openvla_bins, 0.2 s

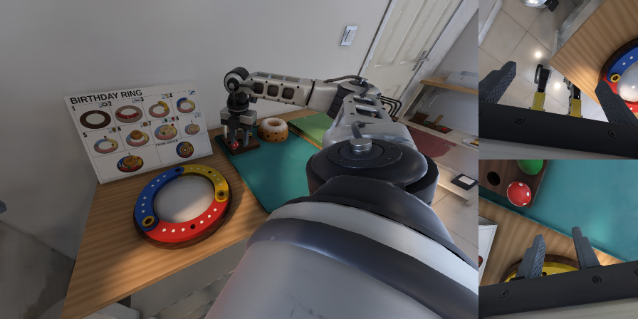R -1 -65 586, 2 74 67, 91 26 -31, 38. L -399 99 199, 0 77 64, 58 -52 62, 110. Base. Head -54 40. Camera 439, 0 -77 -64

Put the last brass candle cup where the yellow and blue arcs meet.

138 102 151 130 128 128 88 128 128 128 128 128 128 255 128 128 128 128 128
